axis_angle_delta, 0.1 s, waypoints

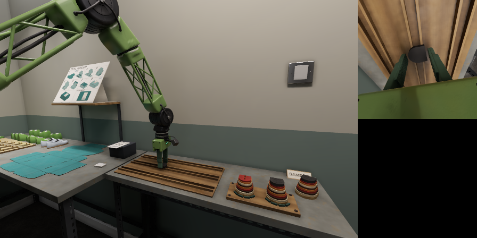R 825 171 23, 0 1 -100, -83 -56 -1, 49. Base. Camera 448 -489 357, 58 80 -14, 81 -59 -2

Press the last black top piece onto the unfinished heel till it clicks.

position: 0.0 0.0 -0.5
base: 0.0 0.0 0.0
